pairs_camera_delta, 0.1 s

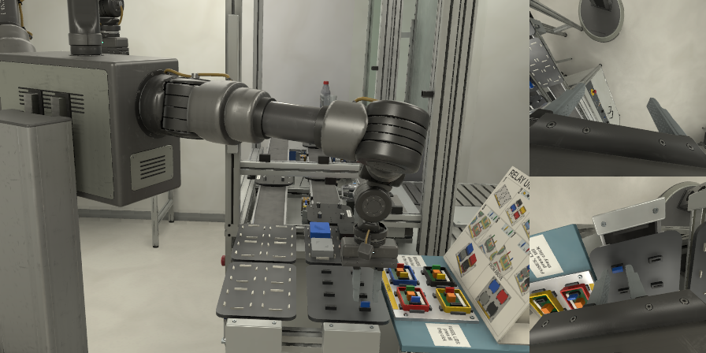R 213 249 1174, -2 96 26, -100 -3 5, 29. L -436 -270 1574, -2 96 26, -84 -16 51, 110. Base. Camera 598, 2 -96 -26

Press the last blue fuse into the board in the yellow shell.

R: position x=+0 y=+11 z=+3 rotation rx=+0.0 ry=-0.1 rz=+0.1 | L: position x=+0 y=+0 z=+0 | base forward=+0 left=+0 turn_left=+0.0
